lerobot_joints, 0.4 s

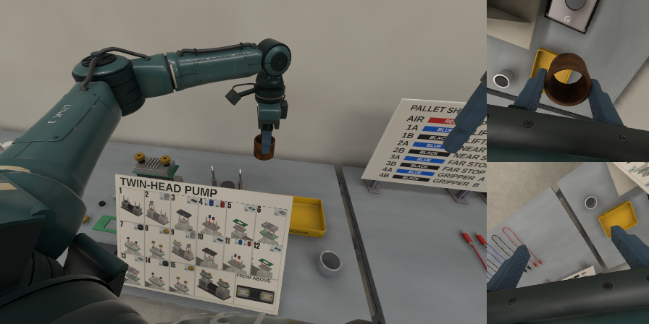R joints 135 35 -104 99 -52 98 -118, 394 -138 476, 0 0 -100, 0 100 0, 110. L joints 98 37 -93 80 95 -93 -20, 540 211 291, 0 1 -100, 89 46 0, 55. Torso joints 454. Base. Head 29 40. Camera 105 39 612, 67 37 -64, 48 -88 0
{"right_j1.pos": 135.1, "right_j2.pos": 34.9, "right_j3.pos": -103.9, "right_j4.pos": 99.0, "right_j5.pos": -52.2, "right_j6.pos": 97.5, "right_j7.pos": -118.0, "right_grip.pos": 100, "left_j1.pos": 97.6, "left_j2.pos": 37.3, "left_j3.pos": -92.8, "left_j4.pos": 80.3, "left_j5.pos": 95.4, "left_j6.pos": -93.0, "left_j7.pos": -19.7, "left_grip.pos": 50, "t1.pos": 454.3, "forward.pos": 0.0, "left.pos": 0.0, "turn_left.pos": 0.0, "pan.pos": 28.5, "tilt.pos": 40.1}

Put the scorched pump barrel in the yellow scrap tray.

{"right_j1.pos": 135.1, "right_j2.pos": 34.4, "right_j3.pos": -103.9, "right_j4.pos": 98.8, "right_j5.pos": -52.1, "right_j6.pos": 97.5, "right_j7.pos": -117.7, "right_grip.pos": 100, "left_j1.pos": 97.5, "left_j2.pos": 37.7, "left_j3.pos": -92.8, "left_j4.pos": 80.5, "left_j5.pos": 95.4, "left_j6.pos": -92.8, "left_j7.pos": -19.8, "left_grip.pos": 42, "t1.pos": 454.3, "forward.pos": -2.3, "left.pos": -35.2, "turn_left.pos": -7.3, "pan.pos": 28.5, "tilt.pos": 40.1}
